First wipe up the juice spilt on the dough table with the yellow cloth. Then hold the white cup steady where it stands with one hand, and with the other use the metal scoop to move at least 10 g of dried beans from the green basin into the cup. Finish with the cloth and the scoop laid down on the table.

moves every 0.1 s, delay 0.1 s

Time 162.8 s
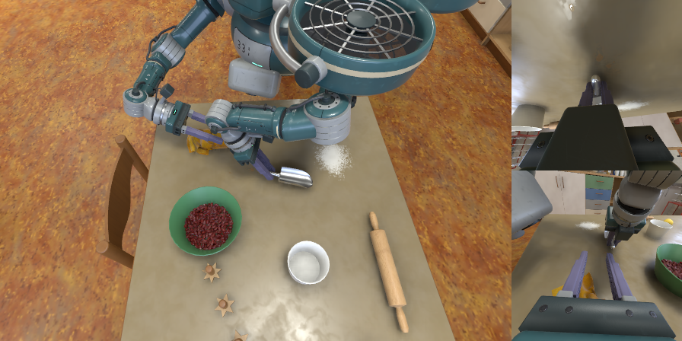C560 R480648364593531480479500402036e435632430 L511665342549587489522500598014e534598335

hold
L500500500500500500518
hold
hold
hold
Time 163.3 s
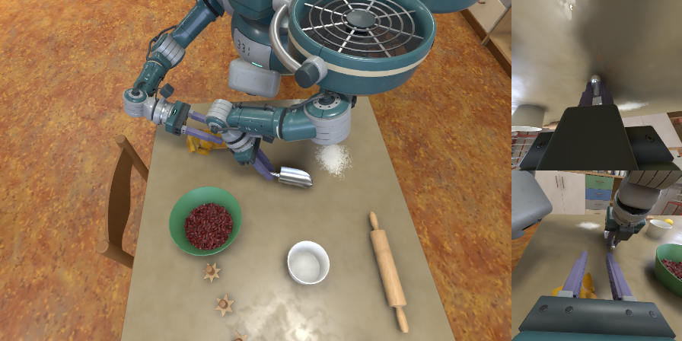C560 R480648364593531480479500402036e435632430 L511665342549587489522500598014e534598335

hold
hold
hold
hold
R503501497 L500495500
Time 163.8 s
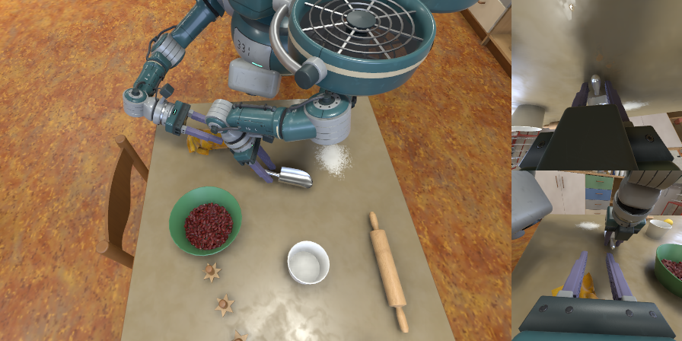C560 R480648364593531480479500402036e435632430 L511665342549587489522500598032e534598335

R511502491 L499482499500499500500e504498499
R521504483500501500500 L499473496500497503500e511499497
R531506476 L500476488499493507500e520499495
R536508472 L500484481499489511500e524497495
R538508471500501500500 L500493478498486513500e525497496
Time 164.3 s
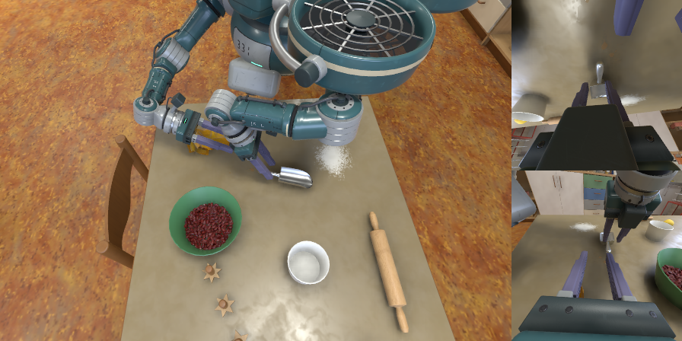C560 R489649356593531479478500402036e440632425 L511656340543590491516502599032e538597334

R535508472 L499497477498485514500e526497497
R528506478 L500499477498485514500e528497498
R519504484 L501498477499486514500
R510503492 L504497475499486514500
L507494474499486514500
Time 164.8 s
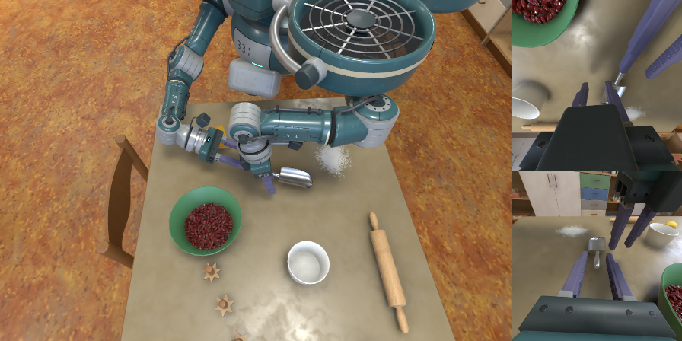C560 R502652345593531479478500403036e451630413 L510654328522598499489504599032e551596332

L512492472499485514500
R499500500500501500500 L517490470500485513500
L523489466500484513500
L527489463500484512500
L529490460500484512500
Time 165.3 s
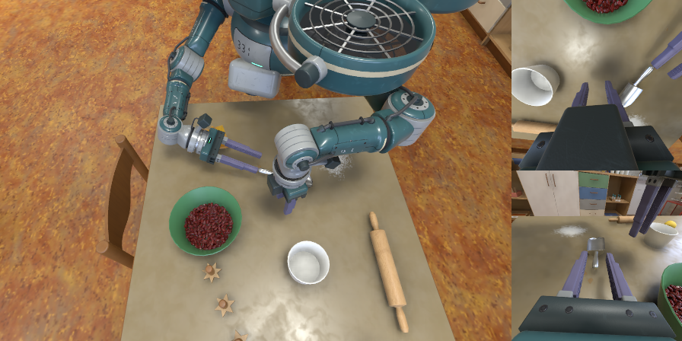C560 R502653344592531478476500403036e452630413 L518649312498600502463498593032e568597333

L530491457500483511500
L529494456498483510500
L528495455497483509500
L527496454497482508500
L524497456497483507500
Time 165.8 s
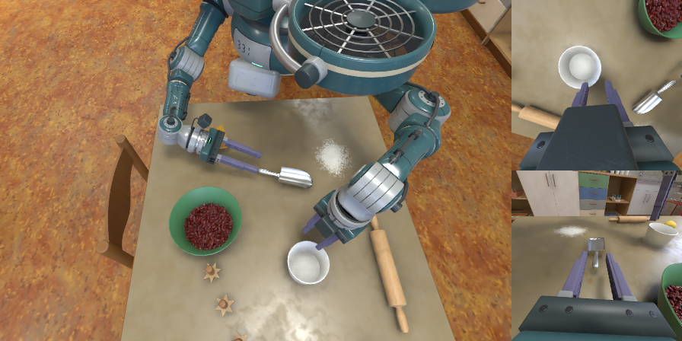C560 R502653344593531478477500403036e452630413 L532646290479598498439489578032e576598336

L520498463497486506500
L514498473497490504500
L507499486
L501500495498498500500
hold
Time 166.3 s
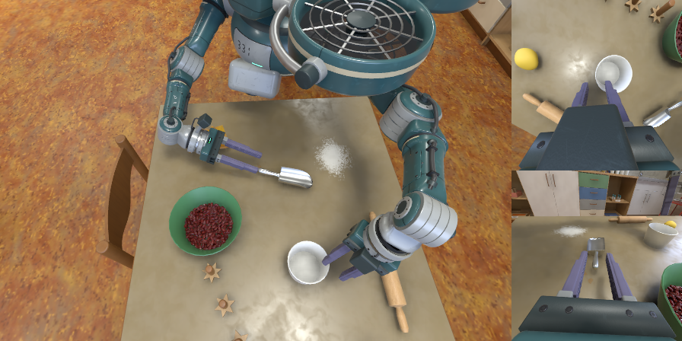C560 R503653344593531478477500403036e452630413 L539645276472596491427485567032e571598334

hold
R507507498 L497510499
R513514497 L494520497501501499500e494503499
R515518497499501500500 L493523497
R512517498 L494519497
